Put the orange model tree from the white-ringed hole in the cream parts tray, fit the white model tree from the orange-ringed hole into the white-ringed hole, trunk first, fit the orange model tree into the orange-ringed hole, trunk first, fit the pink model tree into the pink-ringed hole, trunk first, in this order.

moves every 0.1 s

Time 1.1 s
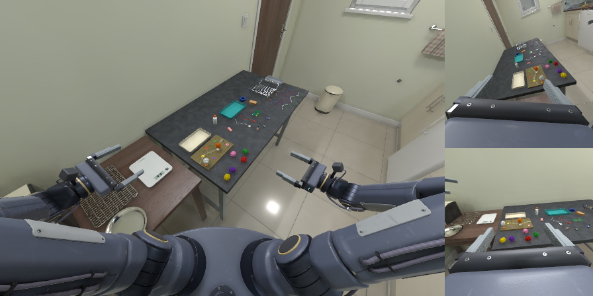C551 R564624336427515566567497574110e598544267 L422606327552524582570543443110e433532251

R500499499500500500497 L500500499
R496501503499500499500
R490505508498500497489
R481510516495499495500
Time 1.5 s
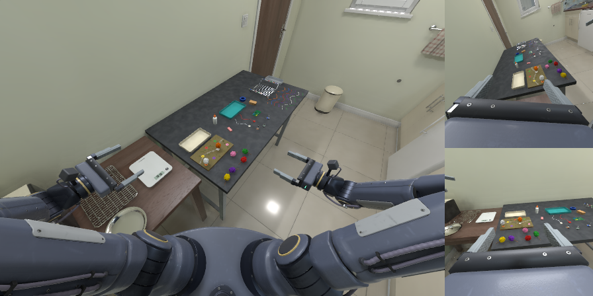C551 R561626339427518566567497575099e598544268 L422606326552524582570543443110e433532251

R472515525492499492485
R465519532490499490500
R462521535489499488492
R462520535489500488500
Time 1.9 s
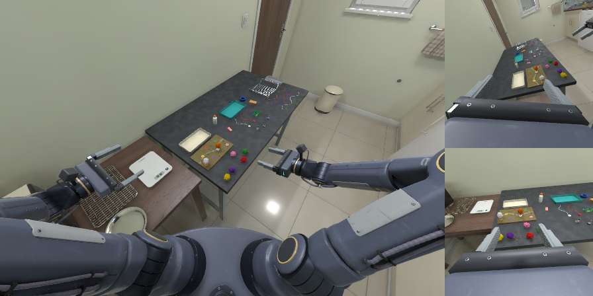C551 R546634353430539560565498576083e596545275 L422606326552524582570543443110e433532251

R461521535489500488491
R461521535489499488500 L500499499
R462520535490499488492
R462519535490500488500
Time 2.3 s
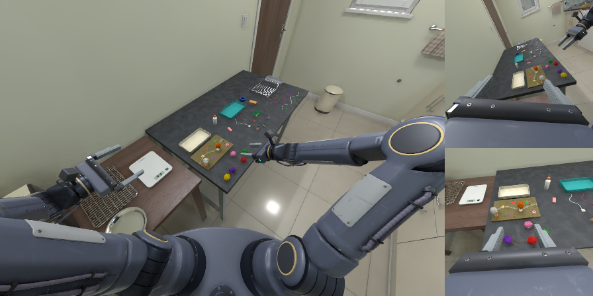C551 R529644368438560551563500578066e590549291 L422606326552524582570543443110e433532251

R463519534490500488500
R465519533490500488492
R464519534490499488500
R463518534491499488492
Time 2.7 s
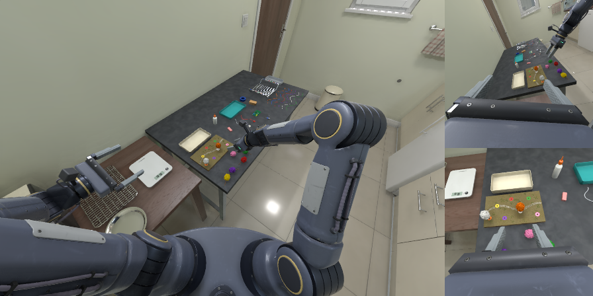C551 R515651381448575541562501578058e564550307 L422606326552524582570543443110e434532251

R465518532491500488500
R471515527492500489497
R480510519495500492500
R490505510498500496500
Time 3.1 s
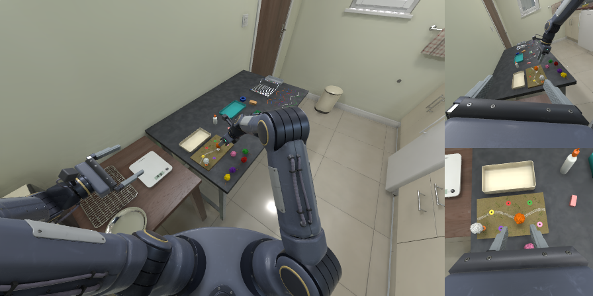C551 R502658393460586531562500579047e537559314 L422606326552524582570543443110e434532250

hold
R500500500500500500500
hold
hold
hold
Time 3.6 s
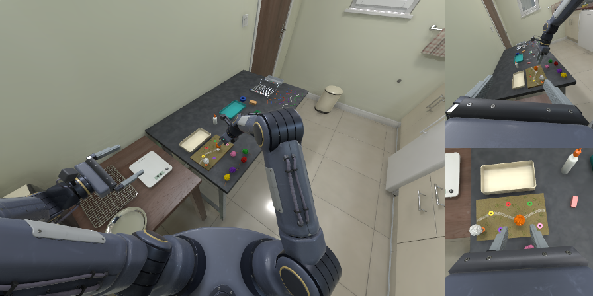C551 R501659394461587531562500579047e535560314 L422606326552524582570543443110e434532251

hold
R503498499
hold
hold
hold
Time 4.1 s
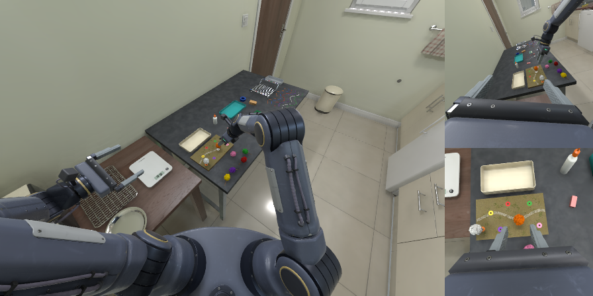C551 R502658394461587531562500579047e535560314 L422606326552524582570543443110e434532251

R498505500
R496512502
R493519505
R491524507
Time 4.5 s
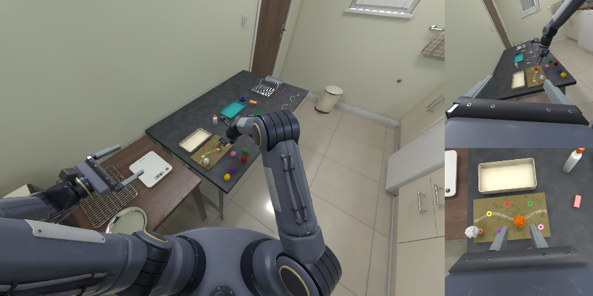C551 R500662395461587531562500579047e534564317 L422606326552524582570543443110e434532251

R490525507
R491520507
R494514505
R497509502
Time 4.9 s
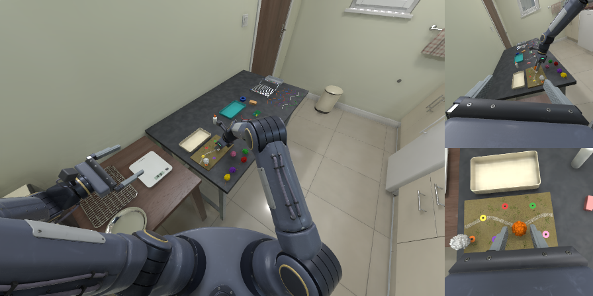C551 R496673399461587531562500579047e531572322 L422606326552524582570543443110e434532250

R499504500 L501499499
hold
hold
R501499499500500500481
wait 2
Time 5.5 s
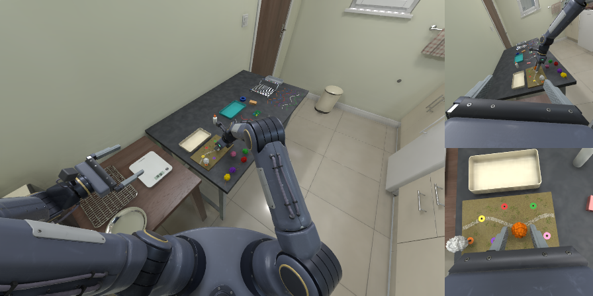C551 R495674399461587531562500579047e531573322 L422606326552524582570543443110e434532250

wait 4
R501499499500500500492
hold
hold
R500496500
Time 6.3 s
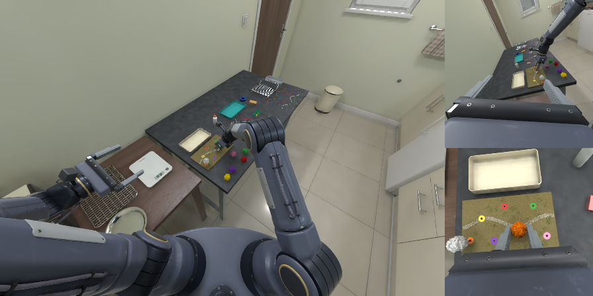C551 R495674399461587531562500579033e531573322 L422606326552524582570543443110e434532250

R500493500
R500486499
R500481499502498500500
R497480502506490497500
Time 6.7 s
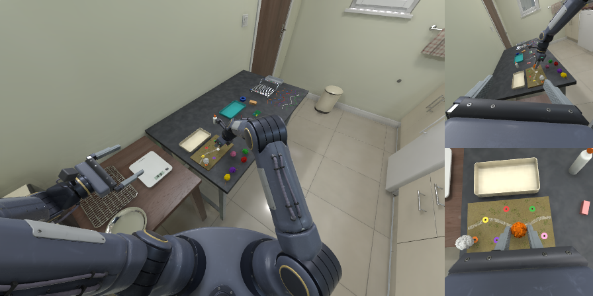C551 R495668399461586531559498581034e530570320 L422606326552524582570543443110e434532251

R492484504510482494500
R486491506515472491500
R482498508520464488500
R481502509522461486500
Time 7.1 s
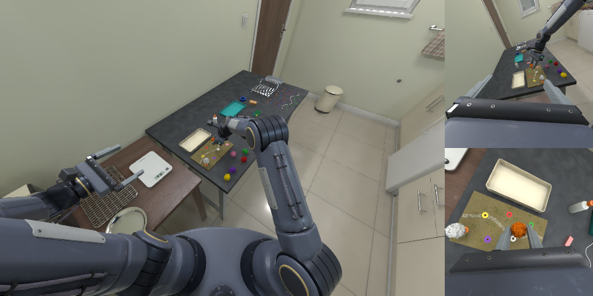C551 R488665403459584534515469594033e531570321 L422606326552524582570543443110e434532251

R481502510524460486500
R481501510524460485500
R481501510524461484500
R480502509524462484500
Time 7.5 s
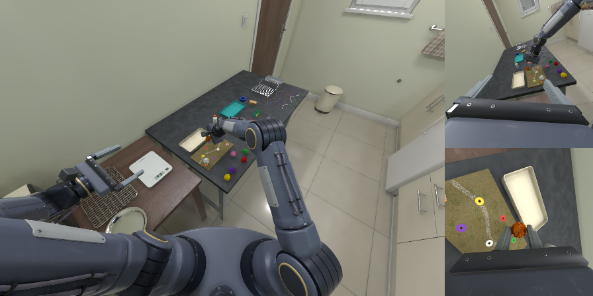C551 R479666407456581539453443567033e533575324 L422606326552524582570543443110e434532250

R481502509525462483500
R481502509525462482500
R480501509526462482500
R481502509526463481500
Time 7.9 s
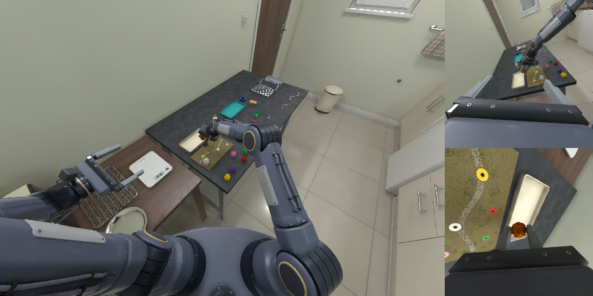C551 R471667411454578543418444514033e532582327 L422606326552524582570543443110e434532250

R481502510526463480500
R481502510526464480500
R481503509526466480500
R484506507523471483500
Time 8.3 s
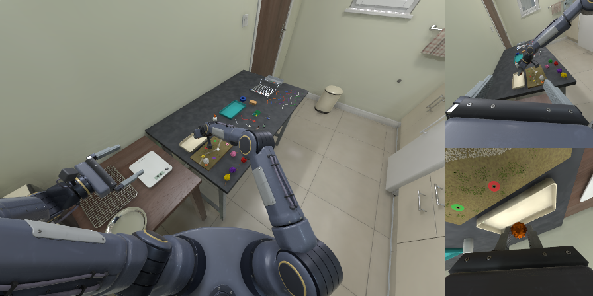C551 R462669416453574548416479450033e530590330 L422606326552524582570543443110e434532250

R488509505517478487500
R494511503510487492500
R498510501504495496500
hold
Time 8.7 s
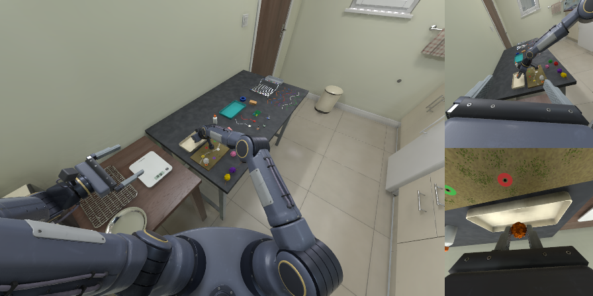C551 R458674418452573549428500430033e528597331 L422606326552524582570543443110e434532250

R501501499
hold
hold
R501502499
R501507498501499500500
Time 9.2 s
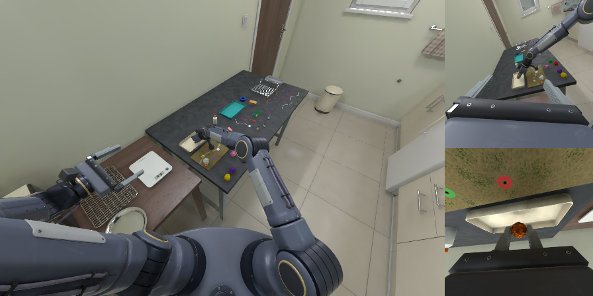C551 R458675418452573549428500431033e528598331 L422606326552524582570543443110e434532250

R501511498
R501512499
R501509499
R501504499
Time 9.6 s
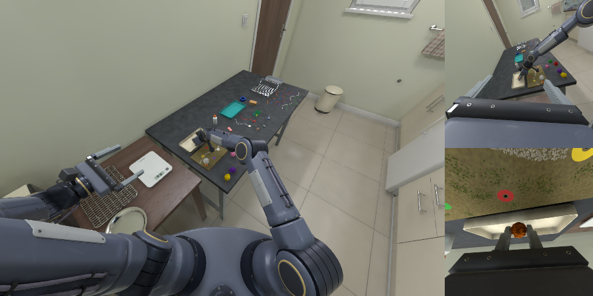C551 R459680417452572550429501430033e528601332 L422606326552524582570543443110e434532250

hold
R500499499
hold
hold
R501499499500500501514
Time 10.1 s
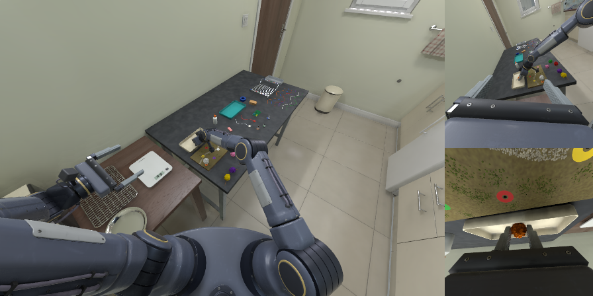C551 R458680417452572550429501430033e528602332 L422606326552524582570543443110e434532250

hold
hold
hold
hold
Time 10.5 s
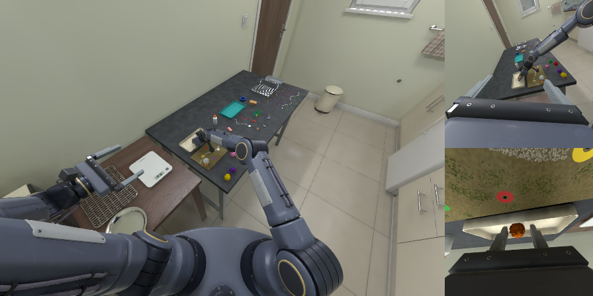C551 R459680417451572549429500430047e528602332 L422606326552524582570543443110e434532250

hold
hold
hold
R503494496
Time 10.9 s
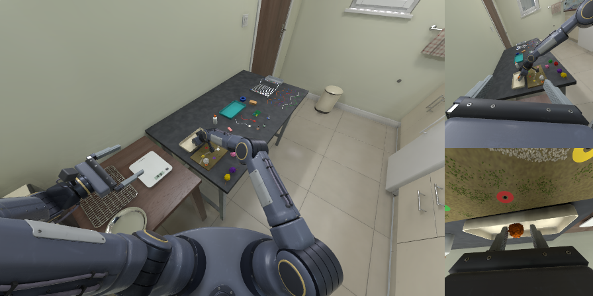C551 R459680417451572549429500430047e528602332 L422606326552524582570543443110e434532250

R506488493
R510478489
R514471483500499499500
R518469474499497498500
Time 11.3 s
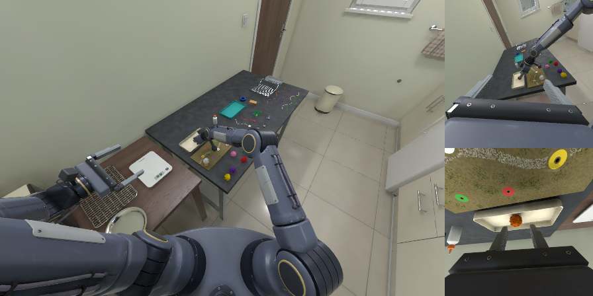C551 R463670411452572549429501429047e532590330 L422606326552524582570543443110e434532250

R521473464497495497500
R524481455495492496500
R525487449495490495500
R525491446495489494500
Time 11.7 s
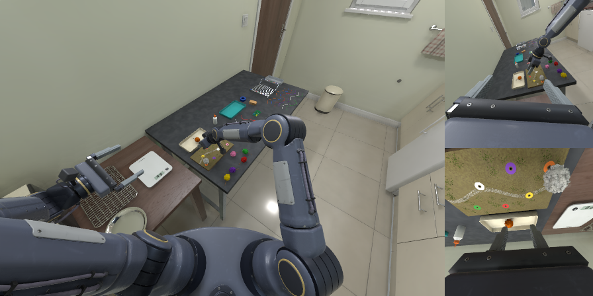C551 R474663392451578539438501421047e544571325 L422606326552524582570543443110e434532251

R525491446494489493500
R525492448494489493500
R523493452495490494500
R518494463497492495500
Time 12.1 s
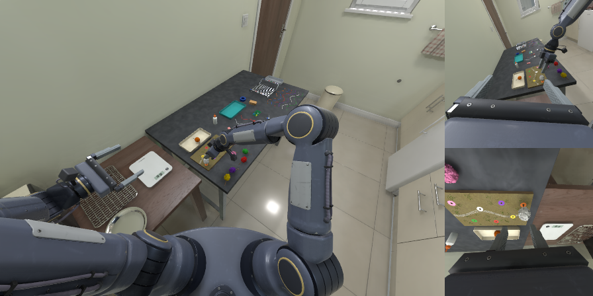C551 R484659371454585526451500413047e554559317 L422606326552524582570543443110e434532251

R511496477498495497500
R505498488
R502499495499499499500
hold
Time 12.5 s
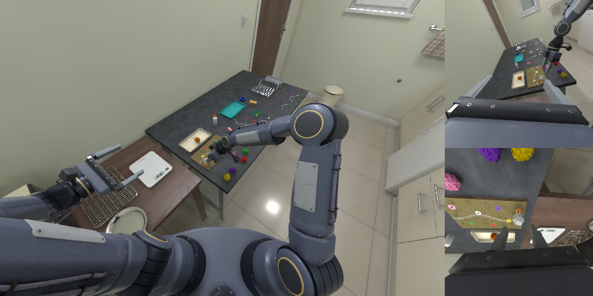C551 R486659366455586523454500411047e557556314 L422606326552524582570543443110e434532251

hold
hold
hold
R498505501
R495511502
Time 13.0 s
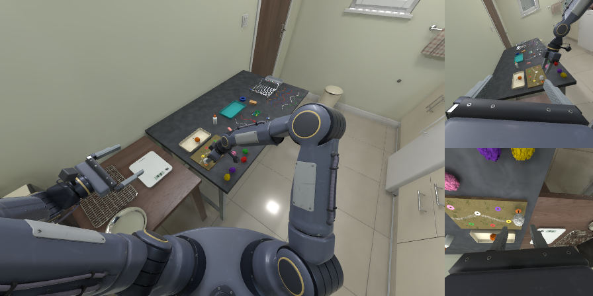C551 R485660367455586523454500411047e556557315 L422606326552524582570543443110e434532251

R492518504
R489524506
R489524506
R490521505
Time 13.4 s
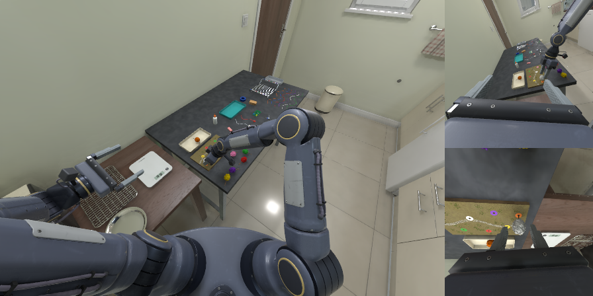C551 R481669369455587523454500411047e551564320 L422606326552524582570543443110e434532251

R493515503
R496508501
R499503500
hold
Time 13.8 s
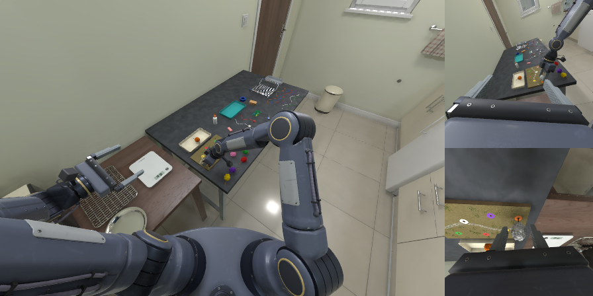C551 R478674370455586523454500411047e548567323 L422606326552524582570543443110e434532251

hold
R501499499500500500480
hold
hold
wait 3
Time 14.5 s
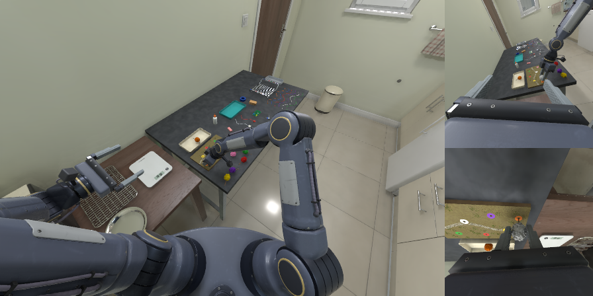C551 R478674371456587523454500411033e548567323 L422606326552524582570543443110e434532251

hold
R500499499500500500493
hold
R501499499500500500504
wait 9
R501497499
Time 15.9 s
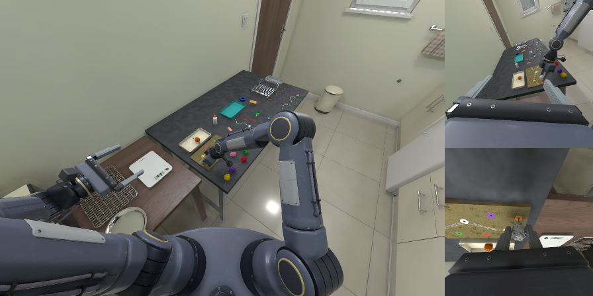C551 R478674370456587523454500411033e548567322 L422606326552524582570543443110e434532251

R501494499
R500487500
R501481502
R506480509500501500500
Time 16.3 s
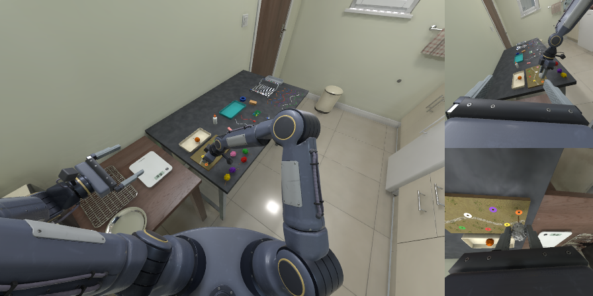C551 R479668372456587523454500411033e549565321 L422606326552524582570543443110e434532251

R512482519500502500500
R520488532499503499500
R525494541499504498500
R526499545499504498500
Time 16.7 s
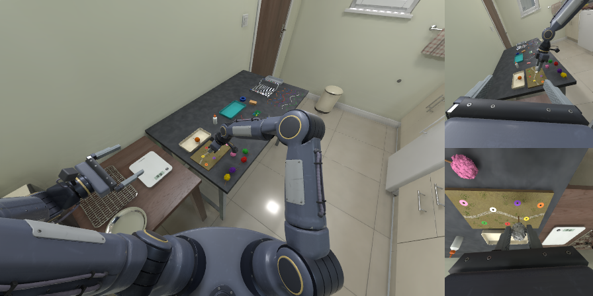C551 R486664384458588524450500413033e553567323 L422606326552524582570543443110e434532251

R524502542500504498500
R519507532500504498500
R513511520
R507512509
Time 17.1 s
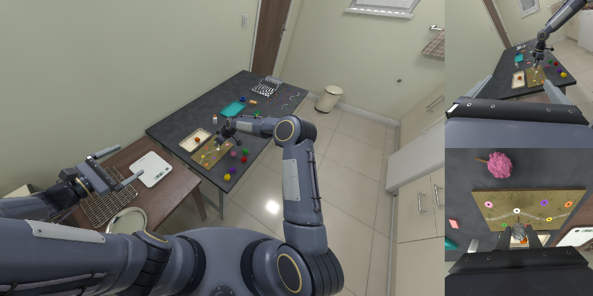C551 R494667399462589525446500416033e554576328 L422606326552524582570543443110e434532250

R502509502
R500505499
R501501499500501500500
R501499499
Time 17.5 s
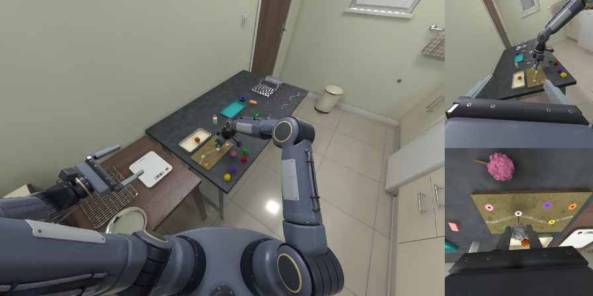C551 R494670400462589525445500416033e554578328 L422606326552524582570543443110e434532250

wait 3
R500499499
hold
R500499499
R500499499
hold
hold
R501500499
R502502499
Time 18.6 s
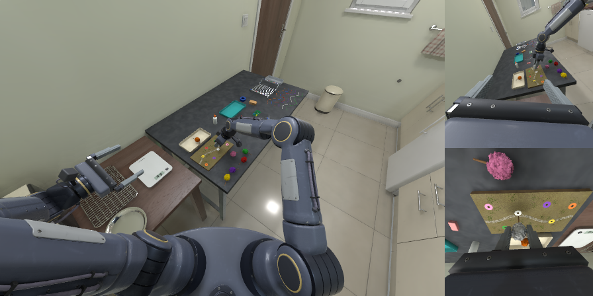C551 R494670400462589525445500416033e554577328 L422606326552524582570543443110e434532250

R502504499
R501504499
R501504499
R501505499
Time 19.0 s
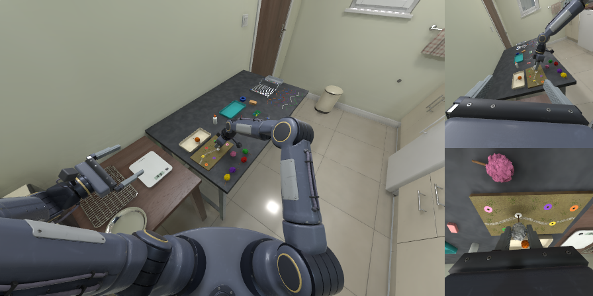C551 R494672400462589525445500416033e554579329 L422606326552524582570543443110e434532250

R501505499
R500504499
R500503499
hold
